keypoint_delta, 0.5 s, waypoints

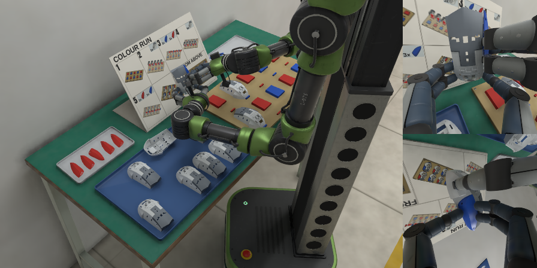R -43 879 1175, -91 42 0, -11 -24 -96, 18, tips 0 -19 130, 12 15 130, -12 16 131. L -47 923 1158, -25 25 93, 94 -18 30, 46, tips 0 31 144, 12 -35 147, -12 -30 146. Base. Camera 1050, 0 70 71, 100 0 0

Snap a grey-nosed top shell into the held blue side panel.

R501501500501504514498497485t500493500i500508500m500508500 L500499501483503495515498505t500495499i500510498m500505499 B500500500
